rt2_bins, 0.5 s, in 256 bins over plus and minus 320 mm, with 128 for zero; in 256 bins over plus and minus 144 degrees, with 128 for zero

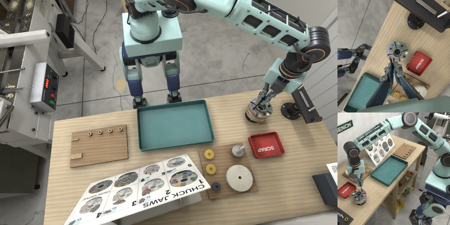R 460 413 171, 1 0 -100, 71 71 0, 4. Base. Camera 740 10 809, -41 5 -91, 16 99 -2

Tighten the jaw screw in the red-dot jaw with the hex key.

0 128 128 127 128 128 128 255 128 128 128
